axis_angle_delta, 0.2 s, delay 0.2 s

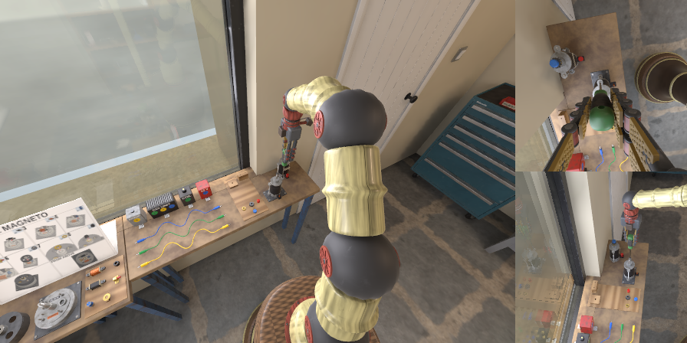R 662 -118 290, -1 0 -100, -99 -10 1, 31. Camera 53 172 952, 63 -16 -76, -24 -97 0

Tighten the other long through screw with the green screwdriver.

position: -0.2 0.3 -0.7; rotation: 0.00 0.00 -1.00 41.2; gripper: 1.8
